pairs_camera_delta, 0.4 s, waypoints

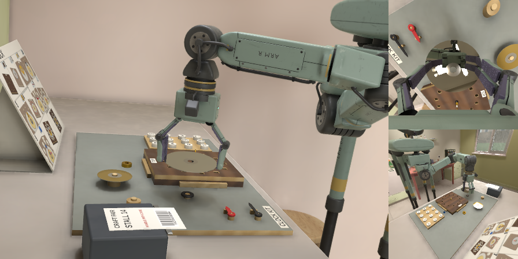R -8 67 978, -12 97 23, -98 -15 14, 110. Base. Camera 383, 11 -97 -24

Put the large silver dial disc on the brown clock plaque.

position x=+11 y=-31 z=+126 rotation rx=+0.5 ry=+0.1 rz=-0.2 grip=-6 | base forward=+0 left=+0 turn_left=+0.0
